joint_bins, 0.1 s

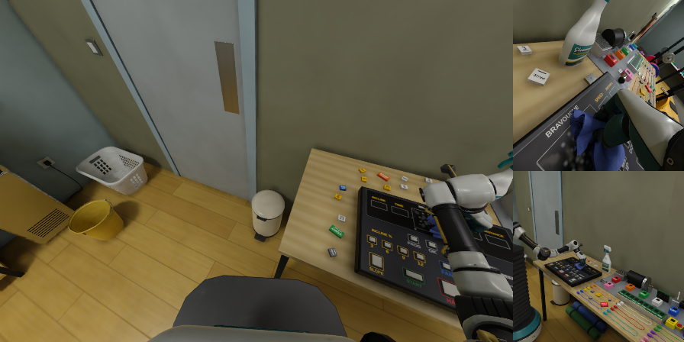R joints 14 48 77 10 -90 84, 384 -658 75, 0 0 -100, -8 -100 0, 6, tips 6 30 124, 21 48 125, 1 52 126, -13 49 122, -27 49 109. Torso joints 399. Base. Camera 75 -1 650, 67 4 -75, 5 -100 0

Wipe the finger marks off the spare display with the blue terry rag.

128 128 128 128 128 128 0 128 128 128 128 128 128 128 128 128 128 128 128 128 128 128 128 128 128 128
